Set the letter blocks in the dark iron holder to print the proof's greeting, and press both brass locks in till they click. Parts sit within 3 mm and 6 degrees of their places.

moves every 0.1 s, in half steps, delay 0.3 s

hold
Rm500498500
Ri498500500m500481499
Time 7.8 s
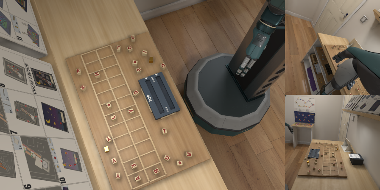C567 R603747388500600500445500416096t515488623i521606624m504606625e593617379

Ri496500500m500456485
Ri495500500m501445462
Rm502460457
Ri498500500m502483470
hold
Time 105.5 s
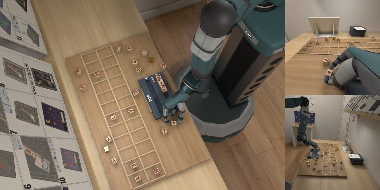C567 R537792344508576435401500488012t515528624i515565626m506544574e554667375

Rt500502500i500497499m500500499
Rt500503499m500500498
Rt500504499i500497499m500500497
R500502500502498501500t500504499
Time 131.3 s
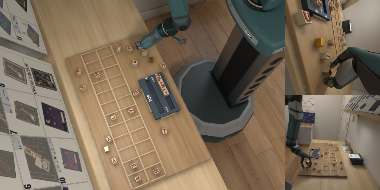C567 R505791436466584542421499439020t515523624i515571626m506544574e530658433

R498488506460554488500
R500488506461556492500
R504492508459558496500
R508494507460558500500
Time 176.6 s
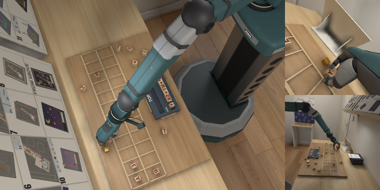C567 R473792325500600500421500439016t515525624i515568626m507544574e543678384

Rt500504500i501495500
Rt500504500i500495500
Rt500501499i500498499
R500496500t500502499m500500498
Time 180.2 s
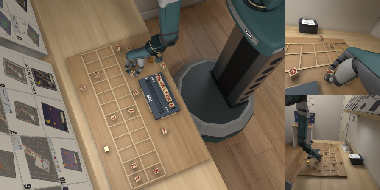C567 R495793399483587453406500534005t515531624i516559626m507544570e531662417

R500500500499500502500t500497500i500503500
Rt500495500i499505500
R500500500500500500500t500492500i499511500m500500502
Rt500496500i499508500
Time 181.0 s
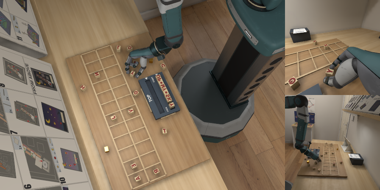C567 R495794399471577443411500545018t515524624i515569626m507544572e529668417

R498484499505496497500
R498472499514490494500
R497474497529476488500
R494486494543464484500
R494490492548454486500
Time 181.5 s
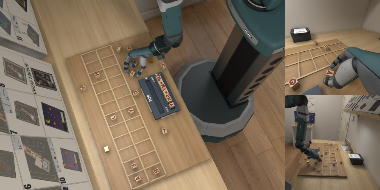C567 R495792399474579445410500543019t515523624i515570626m507544574e530666417

R494492492547448489500
R497492491545446495500
R499492491544444501500
R499494491541442504500
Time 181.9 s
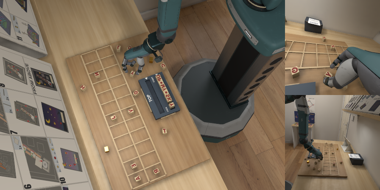C567 R494789399494594468401499516019t515523624i515571626m507544574e534654417

R500496492539442508500
R502496492538442514500
R504496493536442518500
R508498494535444521500
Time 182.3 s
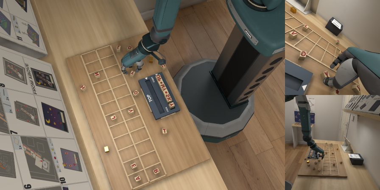C567 R494788399500600499403500474019t515523624i515571626m507544574e536649415

R508498494533446527500
R508500496534448532500
R509502497531452535500
R509504499525462533500
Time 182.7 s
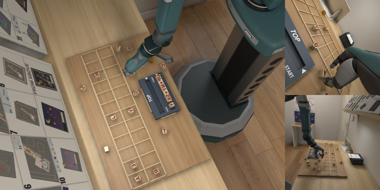C567 R495787398481596522423499436019t515523624i515571626m507544574e538649413

R506506500519474527500
R503506499510486516500
hold
R500500500
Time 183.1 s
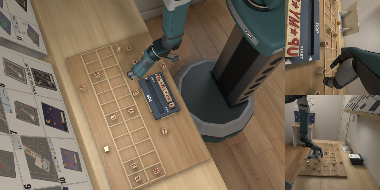C567 R495787398451581531447500415019t515523624i515571626m507544574e536653409

hold
R500502500501500503500
R504512501504494508500
R506522500507490513500
R504522499505494510500
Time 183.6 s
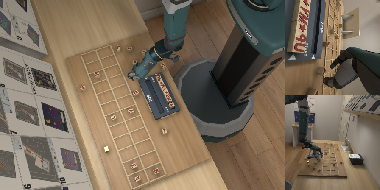C567 R495787398446578531450500413019t515523624i515571626m507544574e536656408

R502520501t501505500i500493500
hold
R500504500500500500500t500505500i500493499
R500500500t500504500i501493499
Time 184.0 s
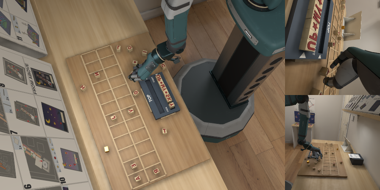C567 R496791398439573531455500411019t515523624i515571626m507544574e534661407

Rt500504500i501494500
Rt500499500i500499500
Rt500502499i500499499m499500499
Rm500500498
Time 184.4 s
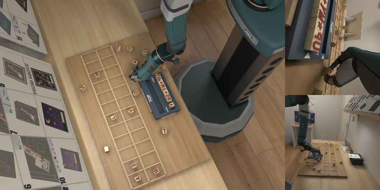C567 R496792398439573531455500411010t515529624i515562625m507544574e533663407

Rt500505499i500497499m500500497
R498500499495508490500
R496498499488516479500
R496496501483522474500
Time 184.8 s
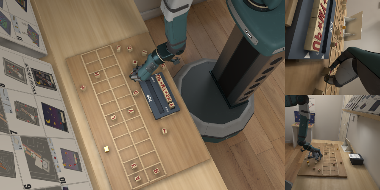C567 R496792398439573531455500411009t515529624i516562625m506544573e533663407

R496498501482526471500t501503500
R494498498480530471500
R496496499477532472500
R496498501478534476500
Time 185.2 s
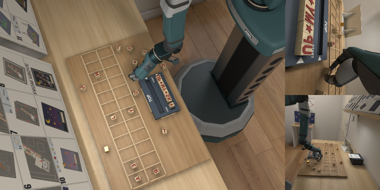C567 R496792398452582530446499416008t515530624i515561625m507544571e534659408

R496498501477536478500
R497498501476536482500
R497500503476538484500
R495500503475538486500
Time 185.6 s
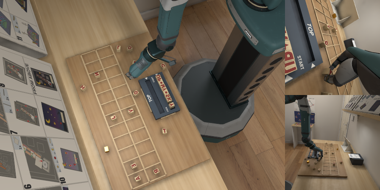C567 R496792398476594525427500431008t515529625i515561625m507544571e536654410

R497500503477538487500
R499500504476538490500
R499500504475538492500
R499502504475538494500
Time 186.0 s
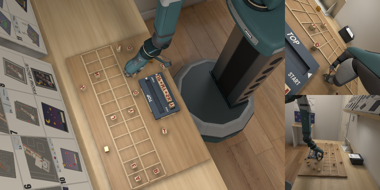C567 R496792397494599511411499454008t515529625i515561625m507544571e535653412

R501502503475536494500
R501502503476532497500
R501498503482526498500
R501484503
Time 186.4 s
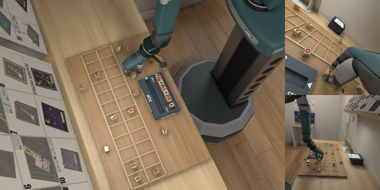C567 R496793397501600493402499481008t515529625i515561625m507544571e535653414

R503466497502498501500
R523458486510482501500
R542460473516468503500
R557474463520460504500
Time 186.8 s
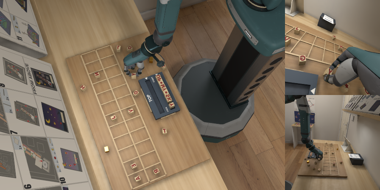C567 R496791397500598479400500499008t515529625i515561625m507544571e535653415

R560490462518460503500
R550502467514468502500
R537508476510478501500
R521508486504488501500
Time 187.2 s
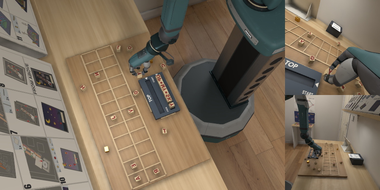C567 R504784393501599490402499479008t515529625i515561625m507544571e540644412

hold
R501500498
hold
hold
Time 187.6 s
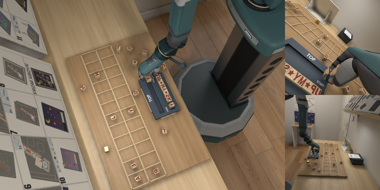C567 R512784389500600498407500462008t515529625i515561625m507544571e542644407

R498506499
R498514499499502497500
R498516499
R498512499
R500510500
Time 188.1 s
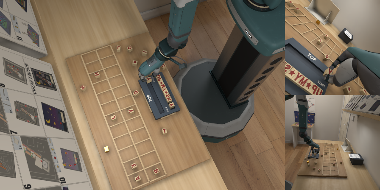C567 R512785388501600498407500462008t515529625i515561625m507544571e542645406

R500508500
R500508500
R500508500
R499508502
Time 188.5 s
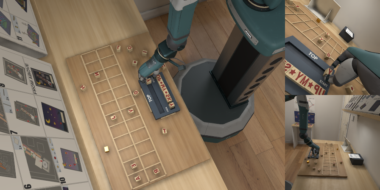C567 R512788388501600497407500463008t515529625i515561625m507544571e541647406

R499510502
R499508504500500500500
R498504506
hold
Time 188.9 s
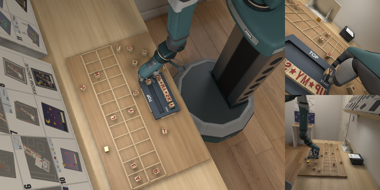C567 R511790388501600497407500463008t515529625i515561625m507544571e540649405

Rt499503499i500498500
R499500502t500501500i500499500
Rt500499500i500501500
Rt500497500i500503500
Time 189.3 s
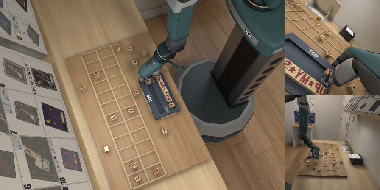C567 R511791389501600498407500463008t516529625i515561625m507544571e539650406

R500502500500500500500t500495500i500505500
Rt500495500i500507500m500500502
R500500500i499508500
Ri499507500
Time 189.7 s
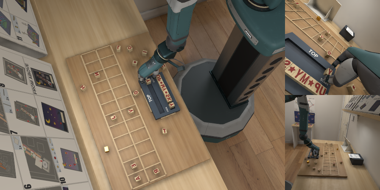C567 R511791389501600498407500463011t515527625i516563625m507544571e539650406

Rm500500502
Rt500501500
Ri500499500
Rt500504499
